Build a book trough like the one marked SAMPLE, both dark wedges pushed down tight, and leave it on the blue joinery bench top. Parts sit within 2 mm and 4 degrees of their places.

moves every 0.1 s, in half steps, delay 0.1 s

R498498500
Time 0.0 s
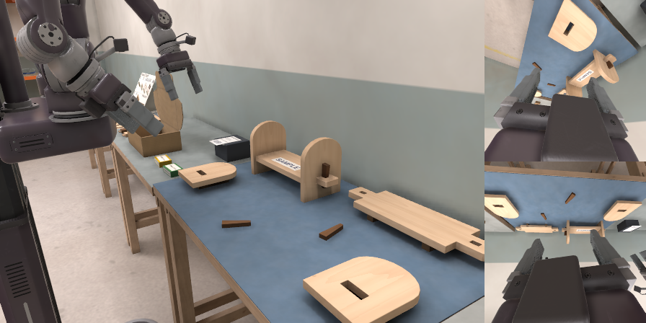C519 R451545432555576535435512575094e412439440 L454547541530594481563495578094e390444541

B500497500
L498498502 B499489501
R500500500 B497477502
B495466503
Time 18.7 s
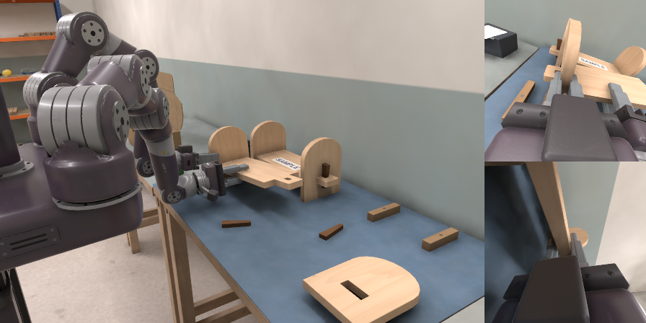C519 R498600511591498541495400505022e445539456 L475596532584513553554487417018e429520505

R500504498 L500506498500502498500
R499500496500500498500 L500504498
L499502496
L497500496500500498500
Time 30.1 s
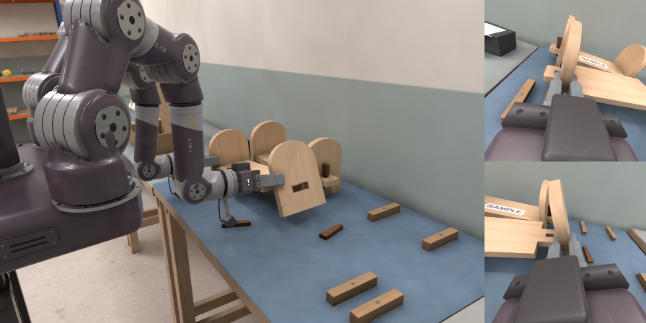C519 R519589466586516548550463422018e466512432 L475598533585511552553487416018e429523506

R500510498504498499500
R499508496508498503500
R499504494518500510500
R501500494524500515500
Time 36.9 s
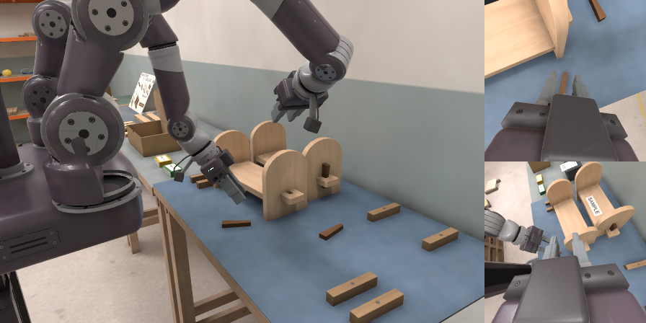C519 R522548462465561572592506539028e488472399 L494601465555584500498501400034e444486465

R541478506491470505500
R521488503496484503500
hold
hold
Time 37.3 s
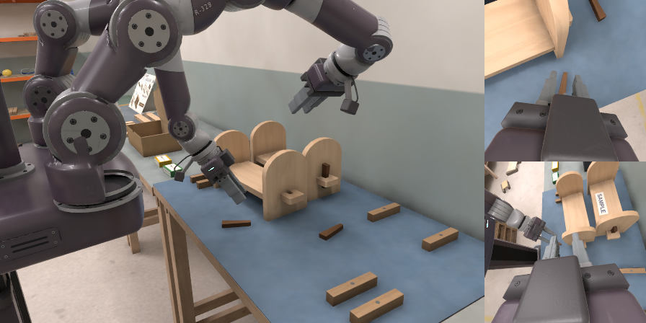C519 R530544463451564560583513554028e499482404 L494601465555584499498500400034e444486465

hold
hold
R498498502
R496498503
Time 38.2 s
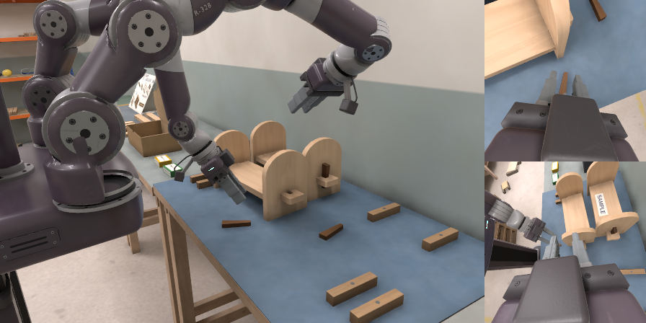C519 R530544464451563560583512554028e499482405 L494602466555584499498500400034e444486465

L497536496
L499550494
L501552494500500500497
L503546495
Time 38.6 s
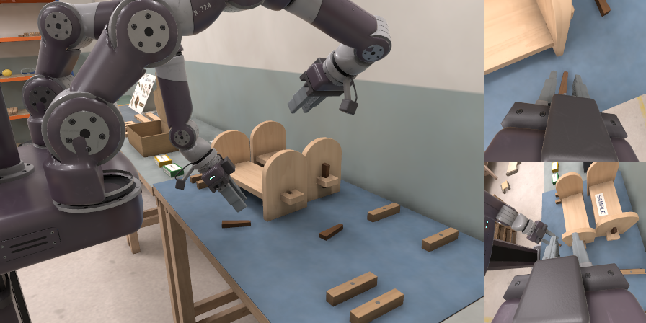C519 R530544464452563560583512554028e499482405 L494610465555584499498500400034e449495465

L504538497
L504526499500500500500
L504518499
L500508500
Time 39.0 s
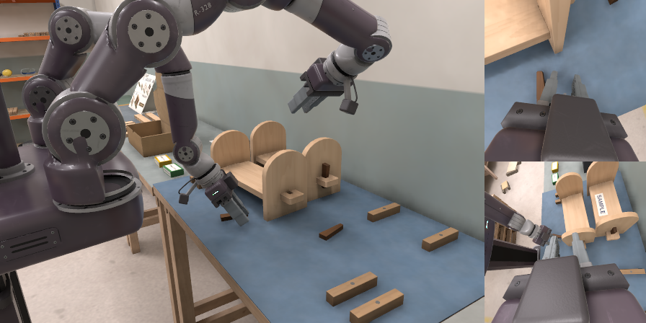C519 R530544464452563560583512554028e499482404 L496617465554584499498500400031e452500464

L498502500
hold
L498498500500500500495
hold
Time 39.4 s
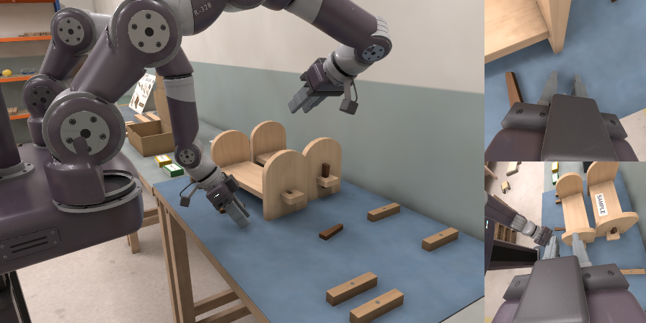C519 R530544464451563560583512554028e499482405 L496618465554584499498500400031e452502464

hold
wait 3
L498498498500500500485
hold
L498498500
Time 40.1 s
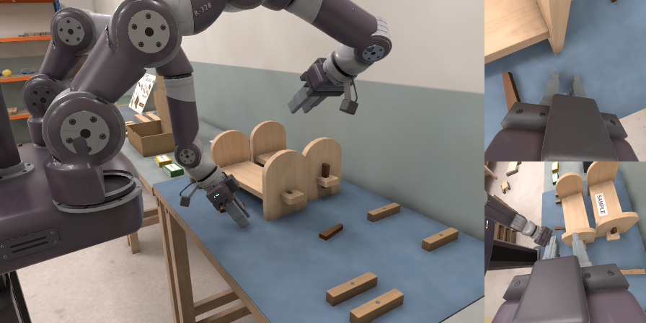C519 R530544464451563560583512554028e499482405 L496618464554584499498500400015e452501464

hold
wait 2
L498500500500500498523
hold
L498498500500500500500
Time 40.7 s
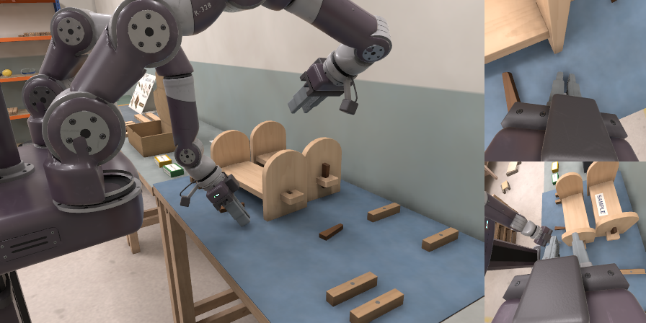C519 R530544464451563560583512554028e499482405 L496618464555584499498500400021e452502464

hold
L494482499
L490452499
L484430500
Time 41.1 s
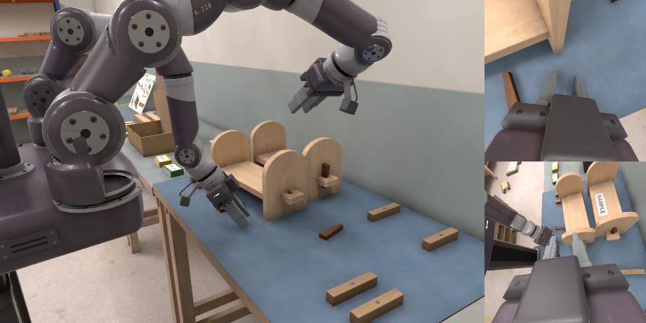C519 R530544464451563560583512554028e499482405 L496617464554584499498500400034e452500464

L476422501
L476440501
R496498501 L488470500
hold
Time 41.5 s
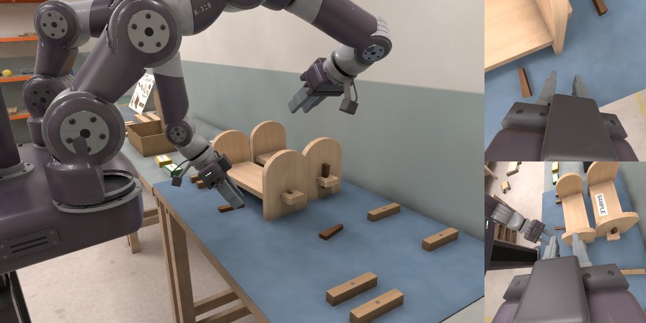C519 R530544464451563560583512554028e499482405 L492603465555584499498500400034e444487464

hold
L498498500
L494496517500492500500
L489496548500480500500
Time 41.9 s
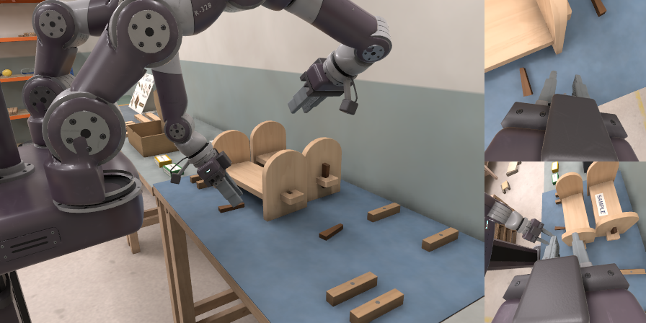C519 R530544464451563560583512554028e499482405 L492603464554584499498500400034e444487464

L485496577500470500500
L483496595500462500500
L483496593500462500500
L485498577500468500500
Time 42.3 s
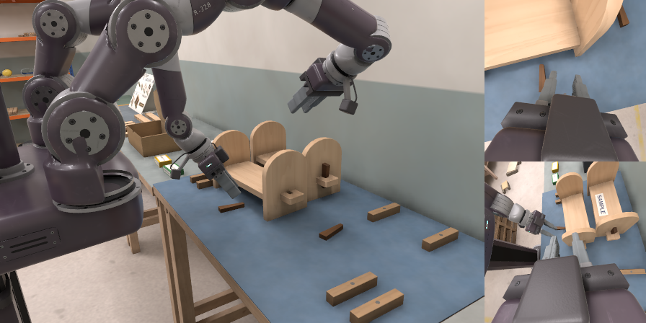C519 R530544464451563560583512554028e499482405 L490602478553584509518500402034e442486470

L489498550502478500500
L493498523502488500500
hold
hold
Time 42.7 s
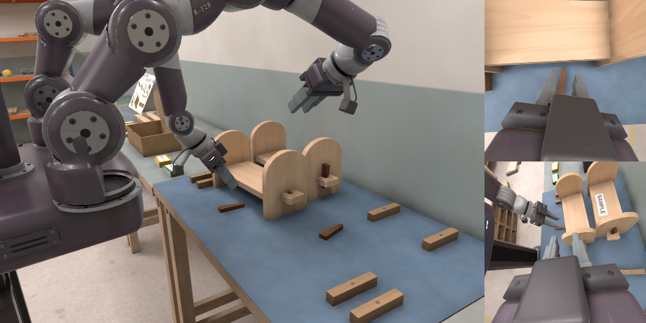C519 R530544464451563560583512554028e499482404 L488602490551584518534500406034e442486475

hold
L502516502
L508536503
L511548505
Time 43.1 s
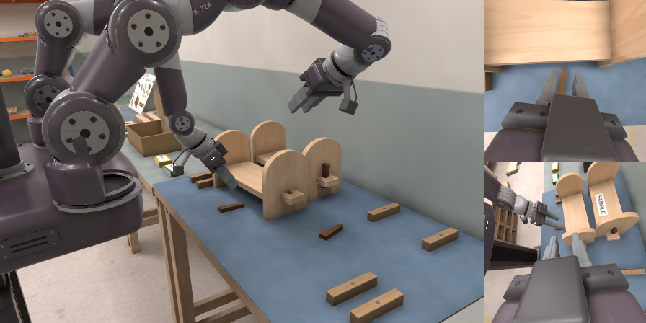C519 R529544464451563560583512554028e499482404 L488603490551584519534500406034e443487475

L511550505500500498497
L511546505
L508538503
L506528503
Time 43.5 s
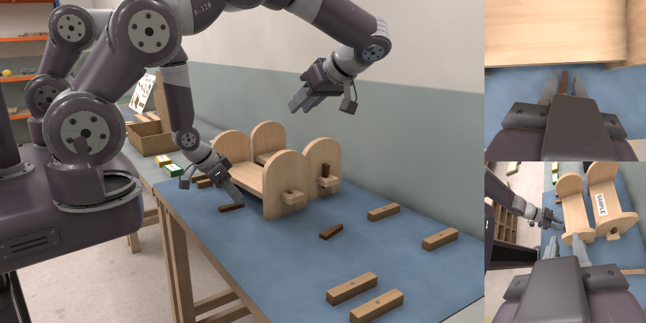C519 R530544464452563560583512554028e499482405 L491613491551584518534500406031e448497477

L504518501
L500510500
hold
hold
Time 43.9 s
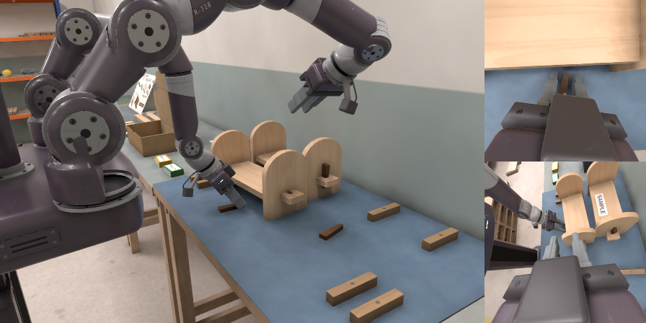C519 R530544464451563560583512554028e499482404 L492618491552584518534500406031e451502477

L498498500500500500495
hold
L498498500
hold
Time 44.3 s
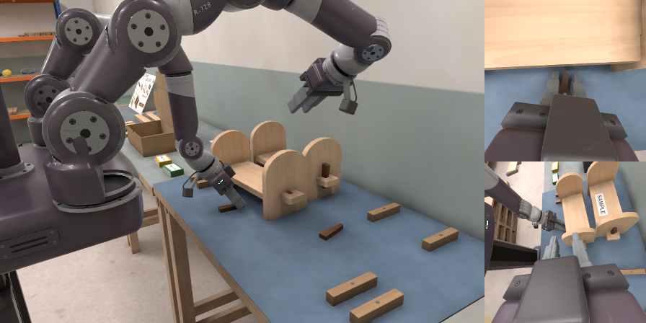C519 R530544464451563560583512554028e499482404 L492618491552584518534500406026e451502477

hold
hold
L498498500500500500485
hold
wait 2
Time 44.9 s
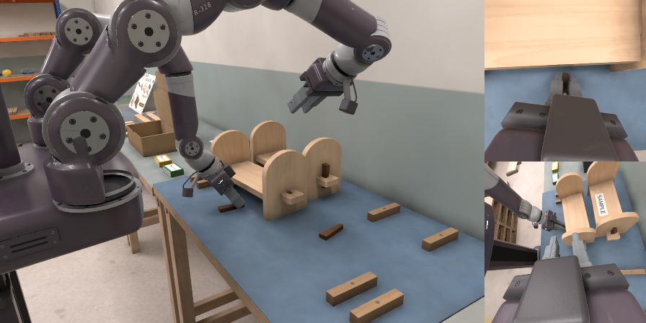C519 R530544464451563560583512554028e499482404 L492618491551584518534500406014e451502477

L498498498500500500496
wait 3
L498476500502502500500
L499456496502508502500
L501450482507528505500
L504458469511548509500
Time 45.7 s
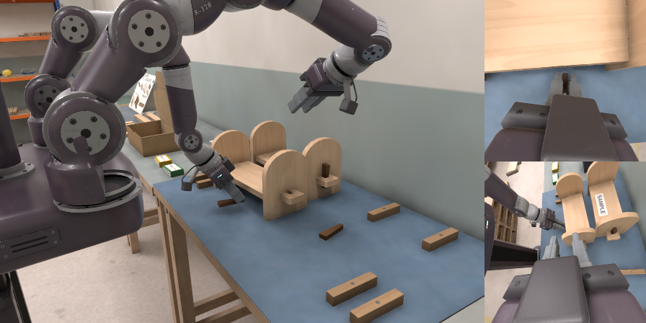C519 R530544464451563560583512554028e499482404 L492611490552584516526503403014e448495476

L505466461514562510500
L502474459516566512500
L500476460518568514500
L496474460520568513500
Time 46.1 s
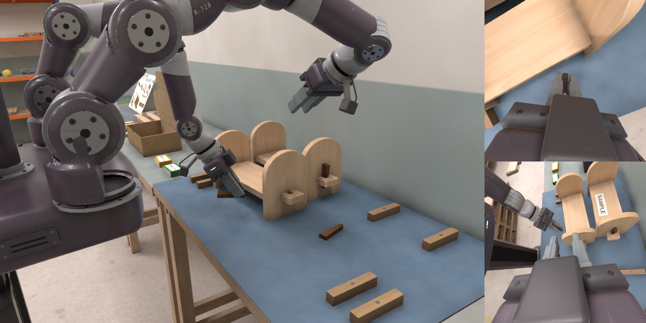C519 R530544464451563560583512554028e499482405 L493606481548587503479514403014e445489475

L495472462522566513500
L493468465526566513500
L491462465528564514500
L489454463532560514500
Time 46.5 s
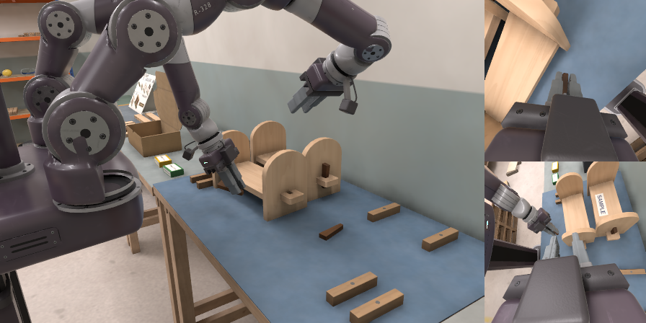C519 R530544464451563560583512554028e499482404 L492600475541591498440525424014e444484472

L493446465536558515500
L495444466538558515500
L502446473538558515500
L512450484538558513500
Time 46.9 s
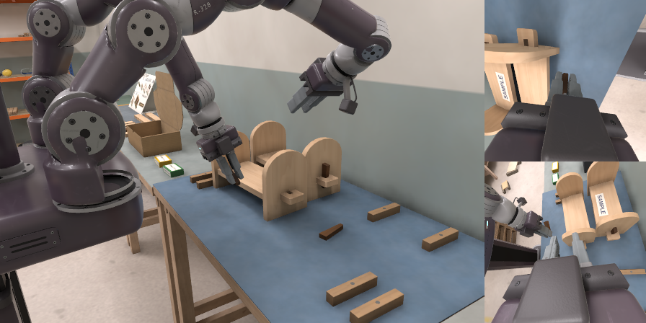C519 R529544464451563560583512554028e499482404 L491589468532595507412532464014e438476464

L519456493540556511500
L524460501541556506500
L531462506543556502500
L534462509543556502500
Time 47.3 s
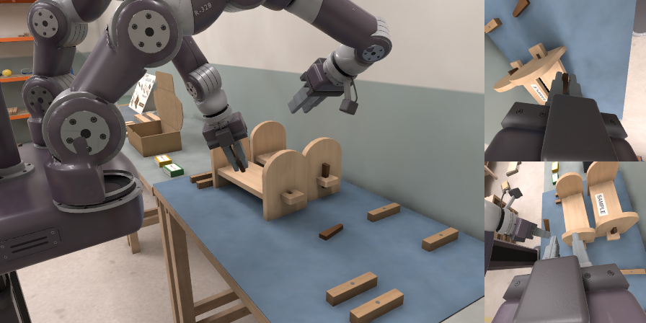C519 R530544464451563560583512554028e499482405 L497580467532592523406529518014e436471458

L540464511544554500500
L546462514546552500500
R498498500 L551460515548550497500
L553460515550548495500
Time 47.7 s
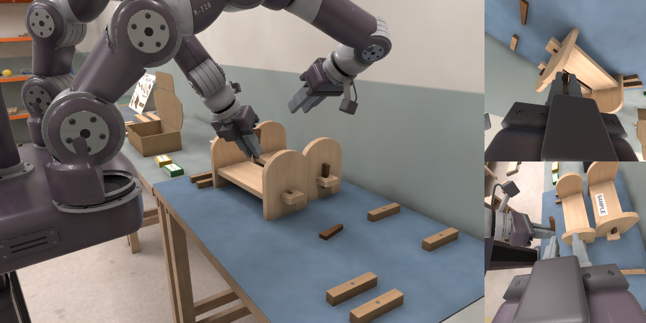C519 R530544464451563560583512554028e499482405 L505573470542583536419517556014e436472455

L555460515548544493500
L550464513544540494500
L540470511534530495500
L527478506524522497500
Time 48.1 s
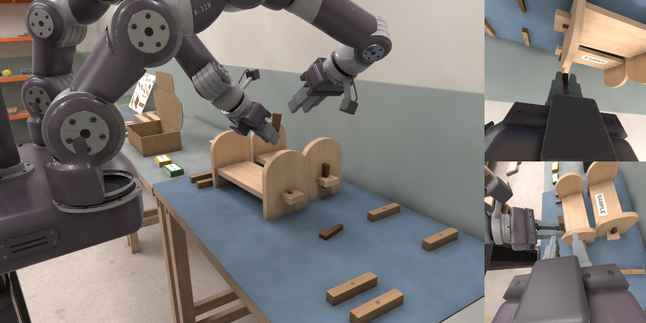C519 R530544464451563560583512554028e499482404 L517566472557568545441496581014e438474454

L513488504512512496500
L502496502504504497500
L496498501
hold
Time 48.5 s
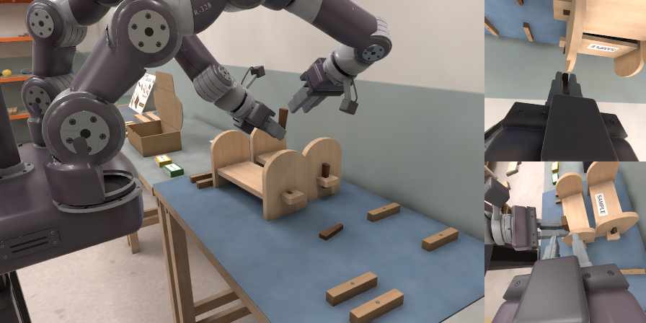C519 R530544464451563560583512554028e499482404 L520564473562564546447491584014e438475454

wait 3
L494500501
hold
L496498501
hold
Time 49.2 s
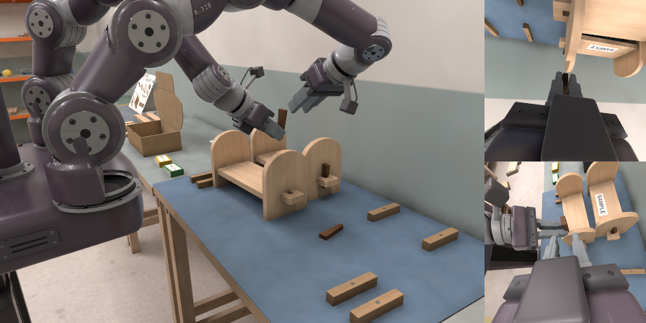C519 R530544464451563560583512554028e499482404 L519564473562564546447491584014e438475454

hold
R484506518497502494500
R472512534495502493500
R467520539495502493500
R471524536497502496497
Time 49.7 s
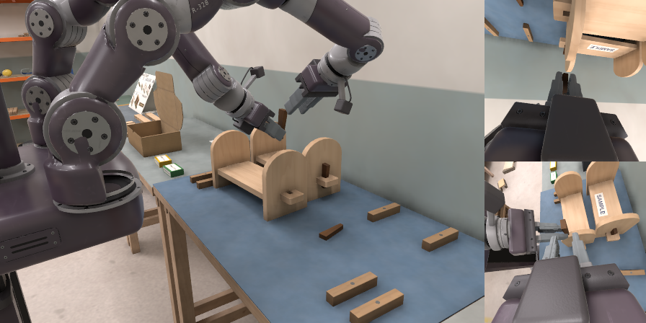C519 R526546468454566559584511553028e496481407 L519564473562564546447491584014e438475454

R478524527
R484518518
R491508509
hold
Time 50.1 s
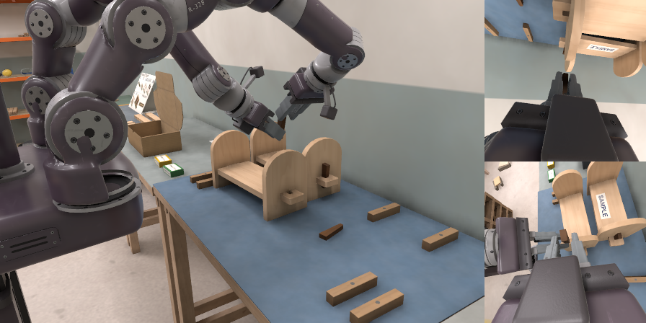C519 R523551474455567559585511552025e495481410 L519564473562564546447491584014e438475454

hold
R496498499500500498497
hold
hold
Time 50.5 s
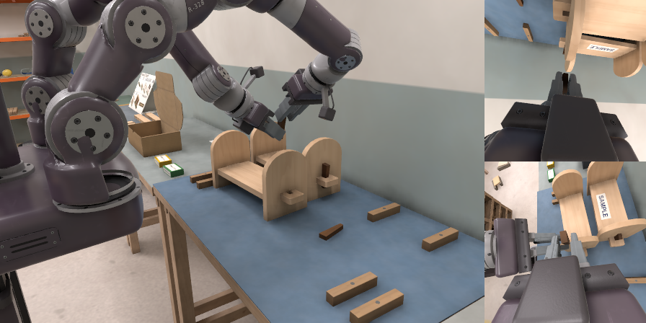C519 R522551474456567559585510552022e495481410 L519564473562564546447491584014e438475454

R498498500
R498498500500500500478
hold
hold
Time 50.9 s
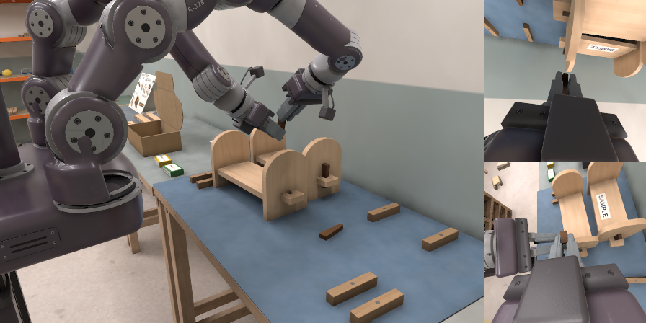C519 R522551474455567559585510552011e495481410 L519564473562564546447491584014e438475454

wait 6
R498498498
hold
R496498499500500500500
hold
L496498501500500500516
R498500500
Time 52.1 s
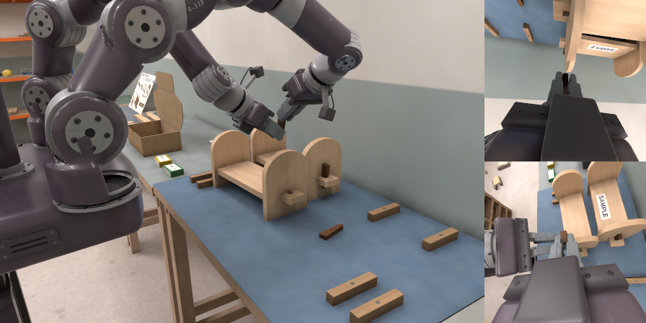C519 R522551474455567559585510552011e495481410 L519564473562564546447491584014e438475454

hold
R498498500
L498498500
L498498500
hold
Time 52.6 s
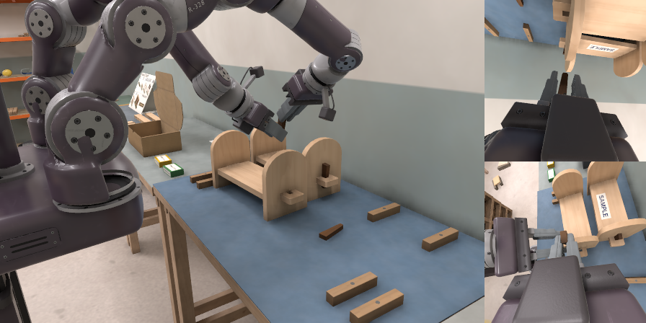C519 R522551473455567559585510552011e495481410 L519564473562564546447491584030e438475454

hold
L481500493496500499500
L466502491490500497500
L463492509467500495500
R498500498502500498500 L469484535444498492497
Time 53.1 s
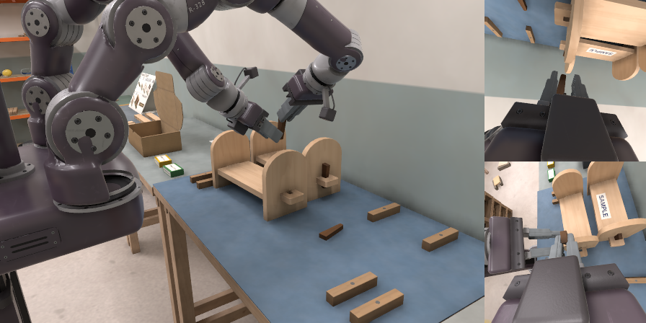C519 R523551473455567559584510553011e495481410 L515564472563566542447496585030e435474454

R514518484505500493500 L471478551432494489500
R530542470509500489500 L473476552430488492500
R534570467510498488500 L473476552430486494500
R527590476510498488500 L475476552431486496500
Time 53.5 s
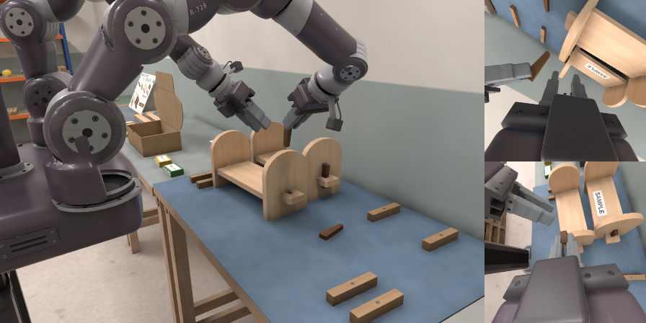C519 R528559469459566562584502554011e499485407 L509559483566575508442544569027e419472468

R512602496509500489500 L472472558431492500500
R498602514505502489500 L469466565432498505500
R489586522503502492500 L465464569433506515500
R487562522503500495500 L459466570437514525500
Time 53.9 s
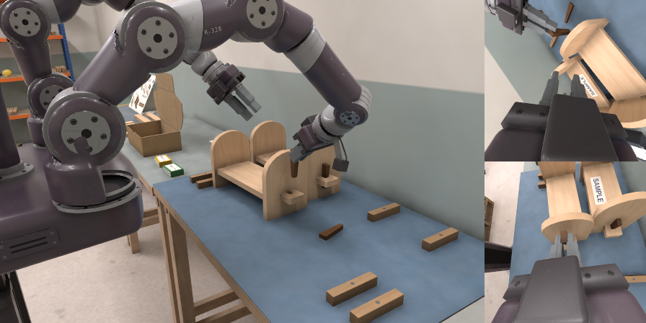C519 R529578469462566565584495554011e503494409 L504554494564573478438567541027e417471476

R490532514502500498500 L457470567442522536500
Re501510504 L456474561452528545500e563538604
L459478552462528548500
L464482543470526545500
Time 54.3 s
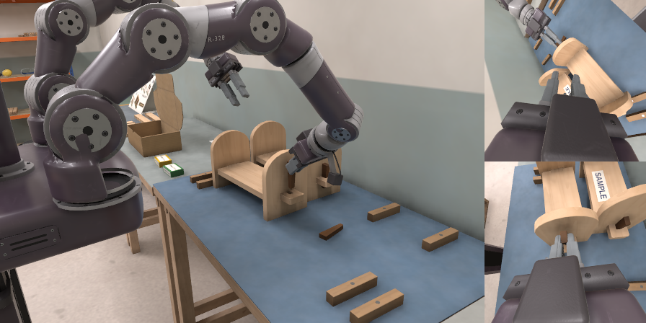C519 R528584472463566566584493554011e504499411 L495546508538571441425561526027e427475496

L472488530477522538500
L480490519486516528500
L489496508492510515500
hold
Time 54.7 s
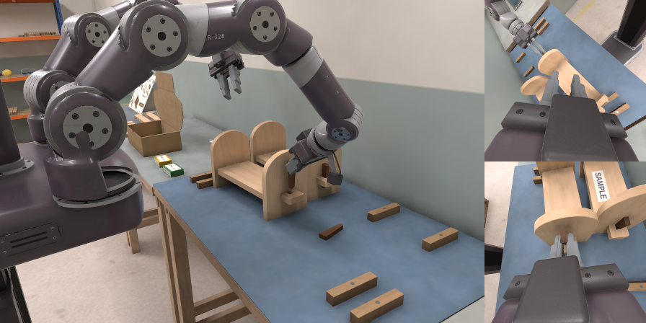C519 R528584472463566566584493554011e504499411 L490544515513568428416546528027e436486508

L499500496
hold
hold
hold
R500498498 L499498496
